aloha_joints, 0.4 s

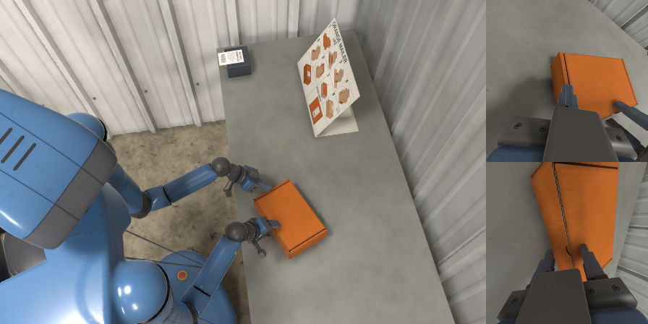R joints -32 -4 102 -19 -64 -59, 495 -31 855, 62 5 -78, 78 6 62, 52. L joints -1 -3 99 28 -56 -14, 558 120 876, 63 -40 -66, -25 -91 32, 0. Torso joints 725. Base. Camera 244 -510 2404, 16 45 -88, 89 -45 -6
[-0.017, -0.049, 1.728, 0.496, -0.977, -0.237, 0.00, -0.560, -0.077, 1.778, -0.327, -1.116, -1.029, 0.56, 0.725, 0.000, 0.000, 0.000]

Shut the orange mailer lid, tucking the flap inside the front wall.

[-0.017, -0.047, 1.726, 0.484, -0.986, -0.231, 0.00, -0.557, -0.072, 1.780, -0.323, -1.124, -1.035, 0.56, 0.725, 0.000, 0.000, 0.000]
